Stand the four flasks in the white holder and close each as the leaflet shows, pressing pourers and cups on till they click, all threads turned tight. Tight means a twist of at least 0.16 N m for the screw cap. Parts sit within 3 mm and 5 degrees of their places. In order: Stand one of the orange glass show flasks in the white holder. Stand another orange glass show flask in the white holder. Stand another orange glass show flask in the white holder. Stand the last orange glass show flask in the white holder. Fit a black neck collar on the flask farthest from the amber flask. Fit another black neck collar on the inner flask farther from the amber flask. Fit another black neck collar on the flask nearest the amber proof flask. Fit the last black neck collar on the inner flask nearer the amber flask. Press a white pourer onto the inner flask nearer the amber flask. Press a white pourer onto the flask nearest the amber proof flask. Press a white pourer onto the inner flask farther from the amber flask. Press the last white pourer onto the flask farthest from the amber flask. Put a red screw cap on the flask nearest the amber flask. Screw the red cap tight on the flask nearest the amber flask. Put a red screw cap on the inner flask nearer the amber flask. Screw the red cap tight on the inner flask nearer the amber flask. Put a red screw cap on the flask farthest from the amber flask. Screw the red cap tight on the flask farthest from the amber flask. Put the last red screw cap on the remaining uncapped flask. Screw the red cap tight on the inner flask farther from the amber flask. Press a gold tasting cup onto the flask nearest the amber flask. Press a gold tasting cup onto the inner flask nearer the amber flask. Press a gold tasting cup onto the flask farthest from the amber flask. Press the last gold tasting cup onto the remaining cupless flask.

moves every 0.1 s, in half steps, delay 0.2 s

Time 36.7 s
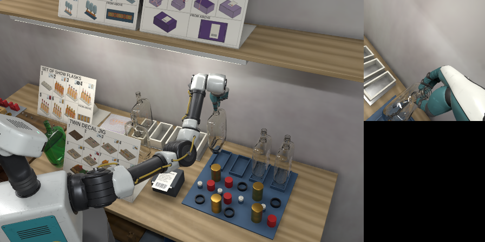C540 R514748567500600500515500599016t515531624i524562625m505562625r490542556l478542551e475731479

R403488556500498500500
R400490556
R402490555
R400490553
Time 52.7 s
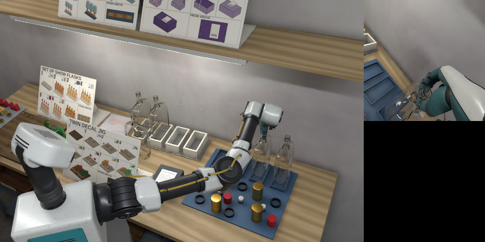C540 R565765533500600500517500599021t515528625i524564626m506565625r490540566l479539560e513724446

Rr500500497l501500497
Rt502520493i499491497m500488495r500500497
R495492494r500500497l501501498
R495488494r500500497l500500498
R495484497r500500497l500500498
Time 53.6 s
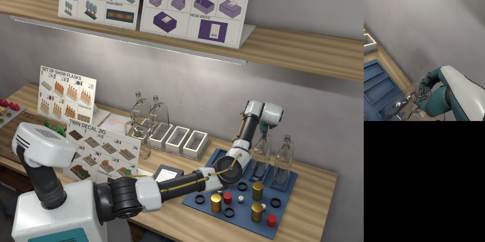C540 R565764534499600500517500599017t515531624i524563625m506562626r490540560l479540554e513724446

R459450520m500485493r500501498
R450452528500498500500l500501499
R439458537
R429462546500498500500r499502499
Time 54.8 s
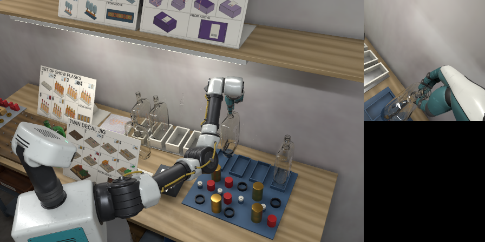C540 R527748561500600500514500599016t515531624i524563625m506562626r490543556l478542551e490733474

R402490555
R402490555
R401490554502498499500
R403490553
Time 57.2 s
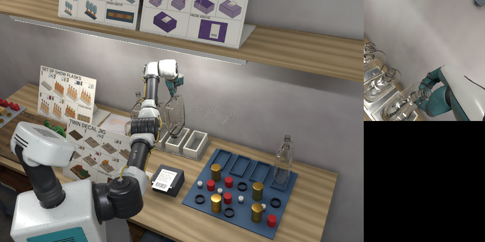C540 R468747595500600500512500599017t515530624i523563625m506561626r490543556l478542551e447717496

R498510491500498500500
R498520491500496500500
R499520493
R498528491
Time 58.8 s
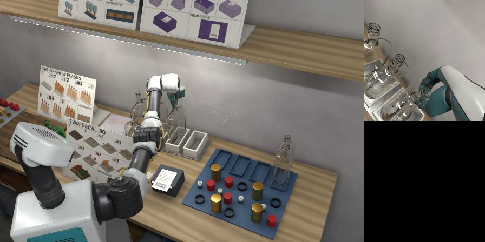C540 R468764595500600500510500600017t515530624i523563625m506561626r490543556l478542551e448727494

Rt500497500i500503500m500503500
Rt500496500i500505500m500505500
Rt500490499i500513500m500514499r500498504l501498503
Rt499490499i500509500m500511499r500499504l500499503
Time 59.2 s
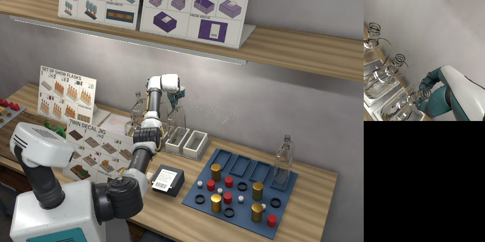C540 R468764594500600500510500600022t516527625i524565625m507564626r490543556l478542551e448727494

Rt500494500i500505500m500507499r500498507l501498505
Rt500499500m500501500r500500504l500499503
Rr500500504l500500502
Rr500500502l500500502
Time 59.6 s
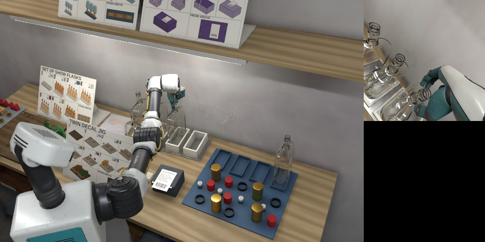C540 R468765595500600500510500600042t515517624i524574625m507575625r490541561l478540555e448727494

Rt500501500r500500502
Rr500500502
Rl501500501
Rr500499501l501500501
hold
Rl500500501
R499496496
R499496498
hold
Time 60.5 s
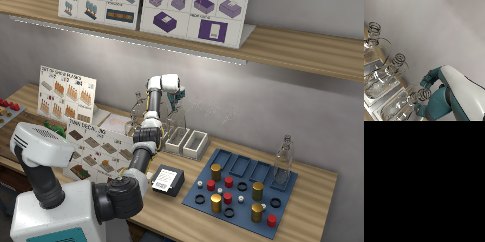C540 R468765595500600499510501600040t515519624i524574625m507575625r490540566l479539559e448727494

hold
hold
R498476494t500499500i500501500m500501500
R500452494
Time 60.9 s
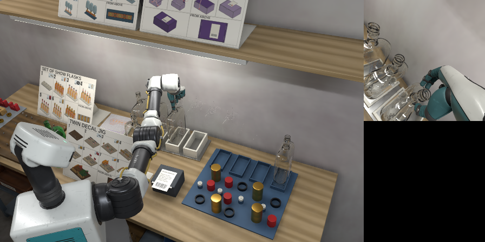C540 R468765595500600499510501600040t515519624i524574625m507575625r490540566l478539559e448726494

R511428491502502499500
R525418483500506500500
R556434467500512500500
R587458454500518500500
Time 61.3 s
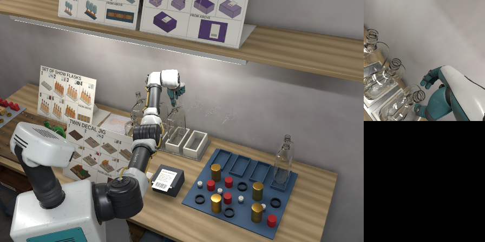C540 R469757595500600500510500599042t515519624i524575625m507576625r490540566l478539559e448724494

R603480445500520500500
R606486445500520500500
R603490442500520500500
R604492439500522500500
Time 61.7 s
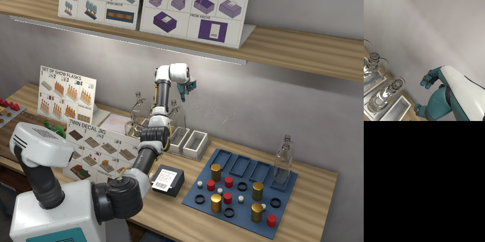C540 R485748587500600500521500598042t515518624i524575625m507576625r490540566l478539559e457727492

R602494438500522500500
R602494438500522500500
R602496438500522500500
R601498436500522500500
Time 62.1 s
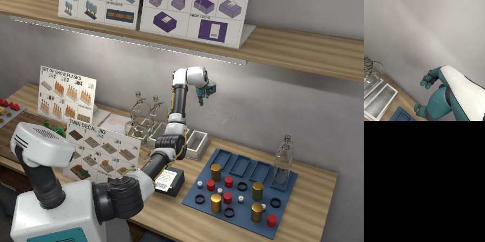C540 R506747576500600500535500594042t515518624i524575625m507576625r490540566l478539559e470732486

R602498435500520500500
R600498435500520500500
R598498433500520500500
R598498433500522500500
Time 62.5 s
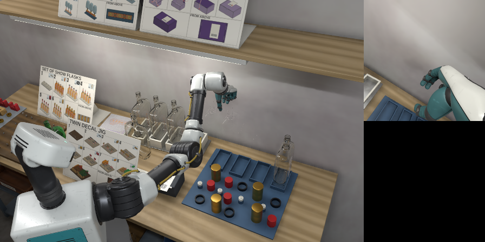C540 R527747564500600500549500587042t515518624i524575625m507576625r490540566l478539559e484734478

R597498432500522500500
R596500430500522500500
R596502427499522498500
R596500427499522498500
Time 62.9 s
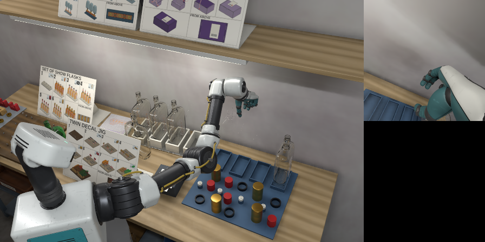C540 R548748552500600500561500579042t515518624i524575625m507576625r490540566l478539559e495732469

R593500424500520500500
R591500421500520500500
R585502421500520500500
R578502425500520500500
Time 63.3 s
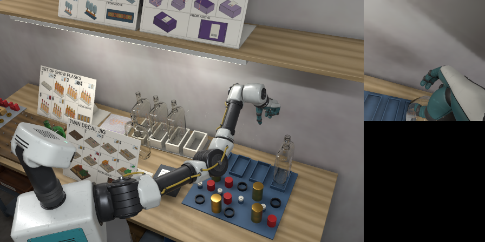C540 R568749538499600500572501569042t515518624i524575625m507576625r490540566l478539559e504728461

R557502440500516497500
R534500460500510497500
R516500476500506497500
R507496486
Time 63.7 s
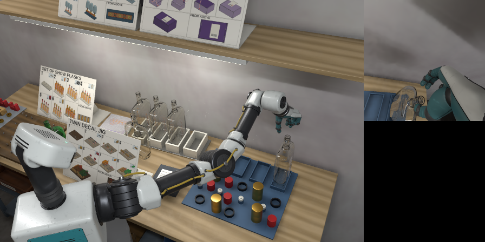C540 R585750523500600500581500559042t515518624i524575625m507576625r490540566l478539559e509723455

R498498491
R493498495500500500500
hold
hold
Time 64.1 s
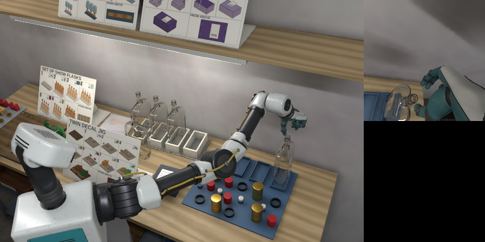C540 R588750522500600500582500557042t515518624i524575625m507576625r490540566l478539559e509722455

hold
hold
R492514494
R489532494
R491550492
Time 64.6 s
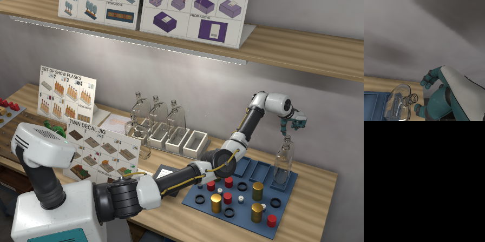C540 R588750522500600500582500557042t515518624i524575625m507576625r490540566l478539559e509722455

R493556492
R495550494
R495536497
R495516497
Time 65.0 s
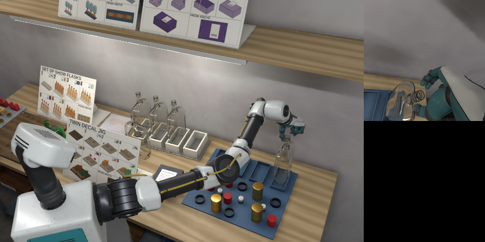C540 R587761521500600500582500557042t515518624i524575625m507576625r490540566l478539559e512726448

hold
hold
hold
hold
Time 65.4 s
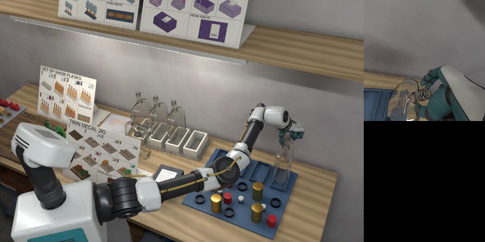C540 R587764521500600500582500557042t515518624i524575625m507576625r490540566l478539559e511727448

Rt500504500i500495500m500495500
R493498495
Rt500504500i500495500m500495500
Rt500503500i500495500m500495500
Rt500503500i500496500m500495500
Rt500503500i500495500m500495500
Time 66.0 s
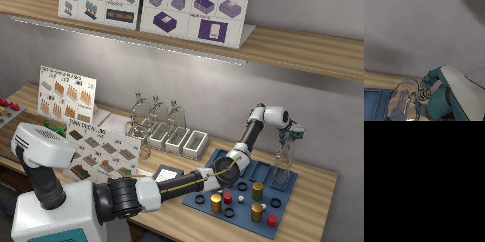C540 R587765521500600500582500557034t515522624i524570625m507571625r490540566l478539559e511727448

Rt500503500i500495500m500495500
Rt500504500i500495500m500495500
Ri500495500m500494500
Rt500498500i500499500m500494500
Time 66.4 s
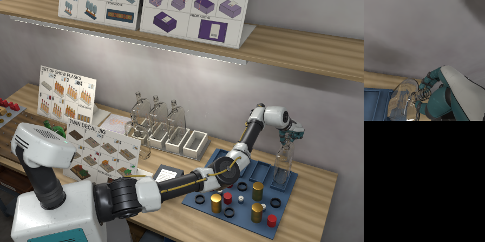C540 R587765521500600500582500557023t515526624i524564625m507564626r490540566l478539559e511727448

Rt500504499i499497499m500498499
Rt501515496i499493498m499494497r500500498l501500498
Rt501518496i499493498r500500497
Rt502519495i499491497m499492496l501500497
R493494495t502519495i498490497m500492496r500500497
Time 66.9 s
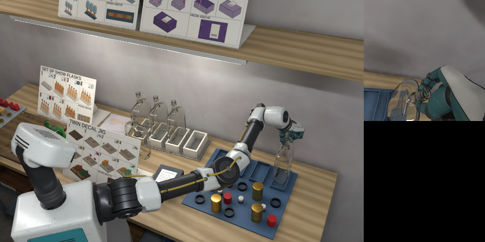C540 R587765521500600500582500557019t515527624i524562625m507561626r490540565l478539559e511727448

Rr500500497l501500498
R493488495l500500498
R493484495r500500497l500500498
R490476498t502520494i498489496m499491496l500500498
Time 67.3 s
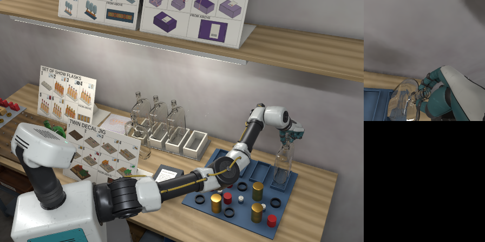C540 R587765521500600500582500557018t515528624i524562626m506560625r490540562l479540556e511727449

R486466502t502522492i498488495m499490495r500501497l500501498
R477456507t503525491i498486495m499489495l500501498
R466450513t503526490i498485494m500489494r500501498l500501498
R459450520r500501499
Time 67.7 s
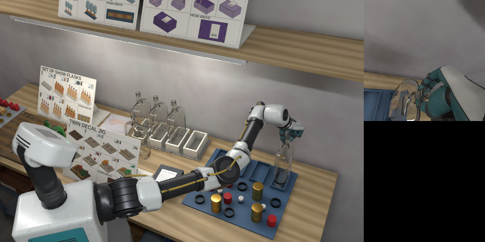C540 R587762522500600500582500557017t515529624i523562626m506560625r490540559l479540553e511727449

R450452528r500501499l500501499
R441458535
R430460545
R421466550500498500500r500501499
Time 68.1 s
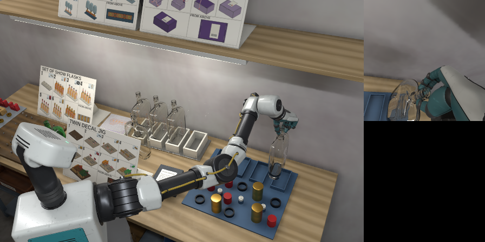C540 R580754527500600500582500557017t515529624i524562625m506560625r490541557l478541551e509727453

R414472556
R409478557
R406482560
R405486558
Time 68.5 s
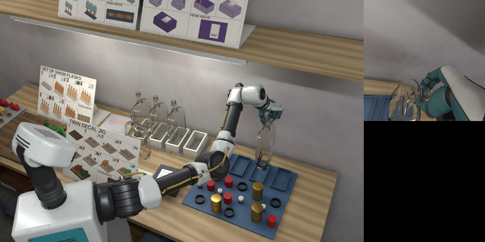C540 R566749538500600500582500558017t515529624i524562625m506560625r490542556l478542551e503730461

R405488558500498500500
R404488557
R402488555
R402490555501498502500
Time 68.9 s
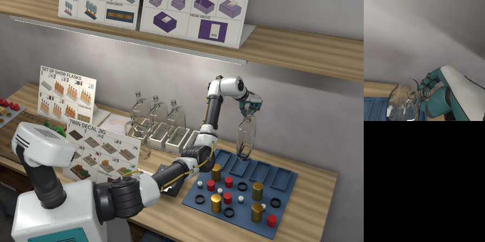C540 R548747551500600500581500558017t515529624i524562625m506560625r490542556l478542551e491733473

R402492555
R403492553500498500500
R401492554500498500500
R404490551
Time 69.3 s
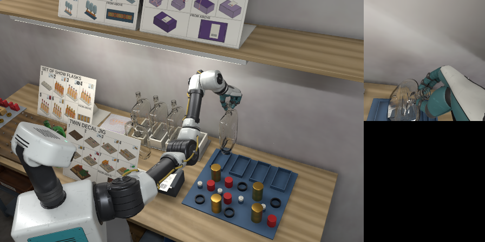C540 R529747563500600500581500559017t515529624i524562625m506560625r490542556l478542551e477733482

R409490547500496500500
R416490541
R425492536
R434492531502498499500
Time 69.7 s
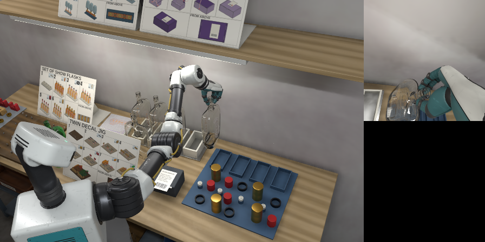C540 R507747575500600499579500561017t515529624i524562625m506560625r490542556l478542551e460729491

R446490523
R458490515
R469490511
R478492506
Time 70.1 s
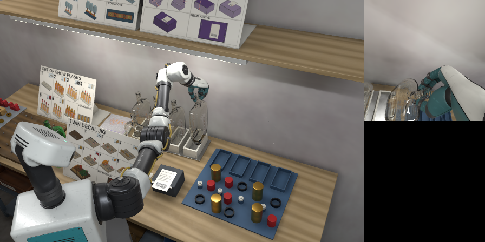C540 R496747582500600500579500561017t515529624i524562625m506560625r490542556l478542551e454725493

R486492502
R492492497
R496490495
hold
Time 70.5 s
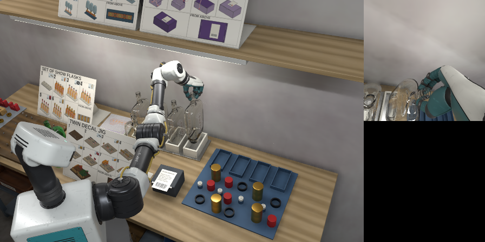C540 R492747584500600500579500562017t515529624i524562625m506560625r490542556l478542551e451723494

hold
hold
R498500494
R500510494501502502500
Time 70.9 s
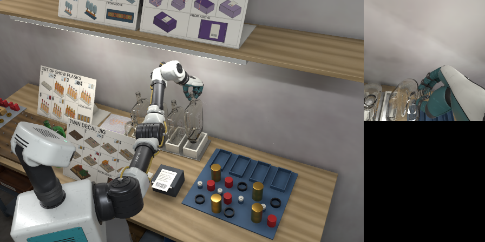C540 R491747584500600500579500562017t515529624i524562625m506560625r490542556l478542551e451723494

R500520494
R500522494500502500500m499489495r499501500
R498528494
R496532495
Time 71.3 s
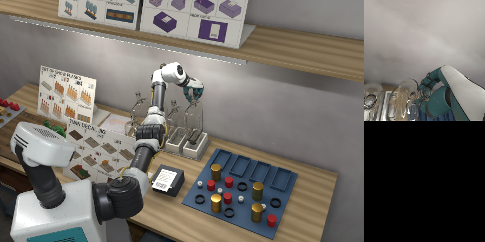C540 R492751584500600500579500561017t515529624i524562625m506560625r490542556l478542551e451725494

R496538495
R498538494
R498530494
R498518494
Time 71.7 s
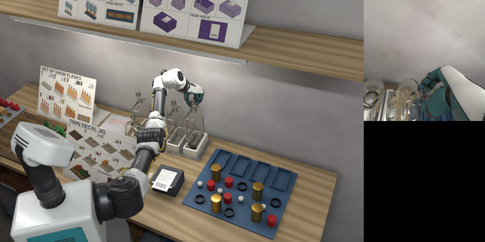C540 R492758584500600500580500561016t515530624i524562625m506560625r489543556l478542551e451728493

R498504494
hold
hold
R499494496
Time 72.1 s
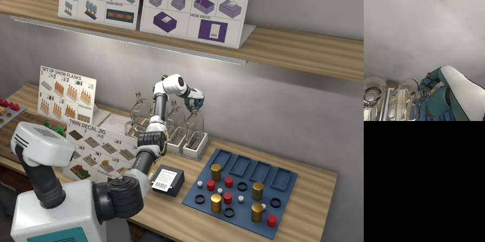C540 R492764584500600500580500561016t515529624i524562625m506560625r489543556l478542551e451732492

hold
R498498494t501513496i498492497m500495498
R495498491t500499500i500499500m500499500
R492496491t500498500i500502500m500502500
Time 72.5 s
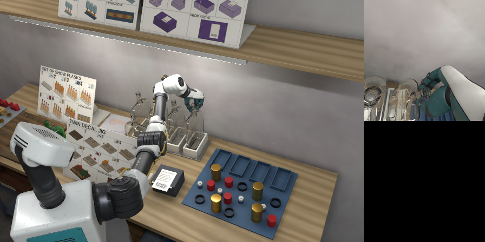C540 R492764584500600500580500561016t515529624i524562625m506560625r489543556l478542551e451731492

R493496492t500497500i500505500m500505500
Rt500492500i500511500m500513500r500499502l500499501
Rt500490500i500511500m500514500r500500504l500500503
Rt500494500i500507500m500509500r500499504l500499503
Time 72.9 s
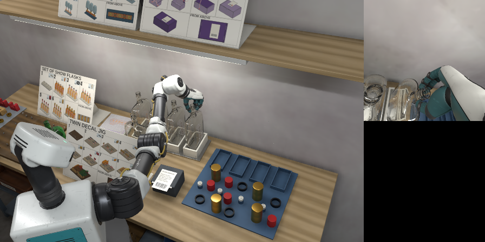C540 R491764584500600500580500561023t515526624i524566625m506563625r489543556l478542551e451733492

Rt500499500l501498506
Rm501500500r501497504
R499494496r501498504l500500503
R499478496r500499505l501500502
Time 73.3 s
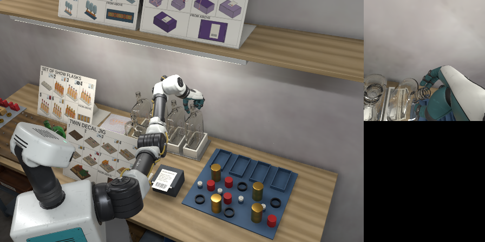C540 R491764583500600500580500561041t515519624i524575625m506574625r490542561l478540556e451733492

R499458496r500500502
R499432496r500500502
R499422490
R502446469500502500500
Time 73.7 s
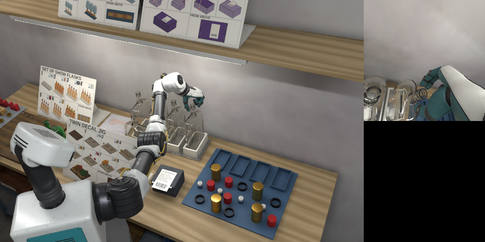C540 R491760583500600500580500561040t515519624i524575625m507574625r490540565l479539559e451732492

R505486445500504500500
R505534435
R500558439500500500500
R498558454498498501500
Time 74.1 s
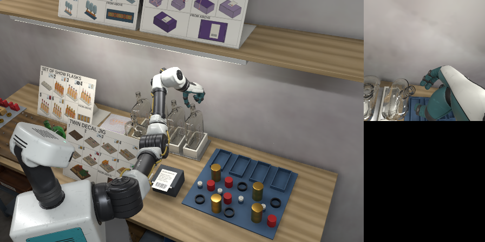C540 R492752577500600500581500559040t515519624i524575625m507574625r490540566l479539559e453734491

R495538473
R495520485500498500500
R496508493
R498500494
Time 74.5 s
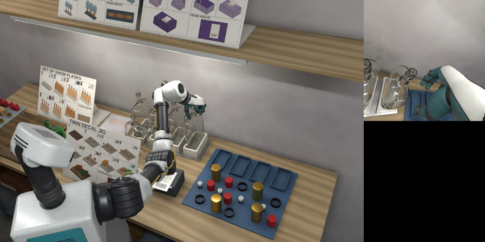C540 R492763569500600500580500560040t515519624i524575625m507574625r490540566l479539559e458749483

R499498496
hold
hold
hold
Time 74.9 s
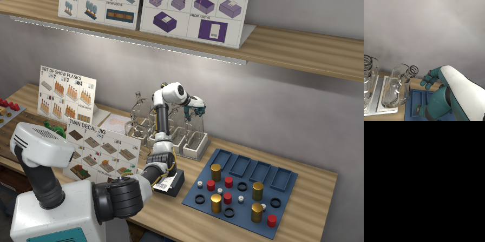C540 R492764569500600500580500560040t515519624i524575625m507574625r490540566l479539559e458750482

hold
R497494497
R497484497e501486502
R497468497e500468500
R499448498e500448500
R497442497e500442500
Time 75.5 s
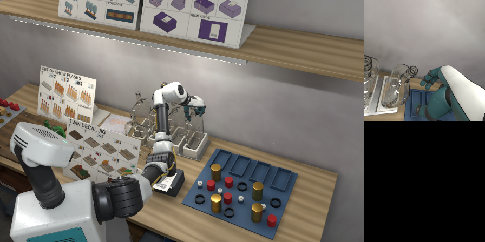C540 R492762569500600500580500560040t515519624i524575625m507574625r490540566l479539559e458750482

R497442497e501442502
R497448497e500446500
R499456498e502450499
R497474497e502464496
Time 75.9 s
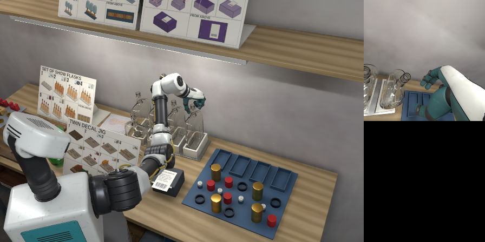C540 R492751569500600500580500560040t515519624i524575625m507574625r490540566l479539559e458739482

Re503484497
hold
hold
R499494498500500500500
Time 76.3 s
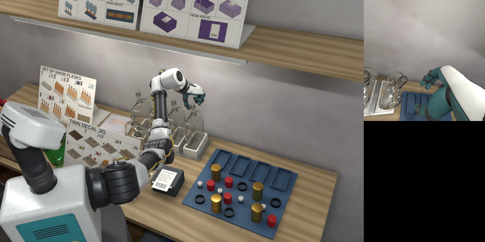C540 R492747569500600500580500560040t515519624i524575625m507574625r490540566l479539559e458732482

hold
R500496494500498500500t500494500i500506500m500506500
R511508485500494500500t500491500i500508500m500509500
R527526474500486500500
